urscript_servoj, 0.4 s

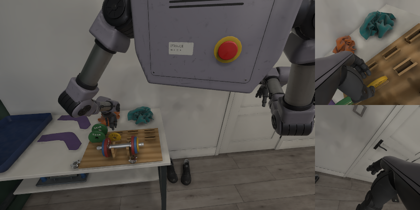R joints 9 16 99 15 -71 3, 531 -361 1147, 0 0 -100, 100 0 0, 96, tips 15 -12 123, 26 105 124, 5 106 125, -16 106 122, -40 102 103. L joints -23 36 82 29 -43 23, 258 528 946, -28 -12 -95, -88 -37 30, 28, tips 15 -29 123, 23 -71 125, 5 -72 124, -13 -72 122, -34 -73 109. Torso joints 773. Base. Camera -405 -18 1590, 82 28 -51, 31 -95 -2
servoj([0.1550, 0.2838, 1.7307, 0.2641, -1.2339, 0.0469]) # right
rq_move(0) # right
set_thumb([0.015, -0.012, 0.123]) # right
set_index([0.026, 0.105, 0.124]) # right
set_middle([0.005, 0.106, 0.125]) # right
set_ring([-0.016, 0.106, 0.122]) # right
set_little([-0.040, 0.102, 0.103]) # right
servoj([-0.3985, 0.6212, 1.4384, 0.5111, -0.7457, 0.4065]) # left
rq_move(182) # left
set_thumb([0.015, -0.029, 0.123]) # left
set_index([0.023, -0.071, 0.125]) # left
set_middle([0.005, -0.072, 0.124]) # left
set_ring([-0.013, -0.072, 0.122]) # left
set_little([-0.034, -0.073, 0.109]) # left
set_torso([0.773])
set_base([0.000, 0.000, 0.0000])

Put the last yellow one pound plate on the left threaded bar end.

servoj([-0.3709, 0.5981, 1.3899, 0.5079, -0.7291, 0.3776]) # left
rq_move(163) # left
set_thumb([0.015, -0.022, 0.124]) # left
set_index([0.023, -0.072, 0.126]) # left
set_middle([0.005, -0.072, 0.125]) # left
set_little([-0.033, -0.073, 0.109]) # left
set_base([0.000, 0.000, 0.0003])
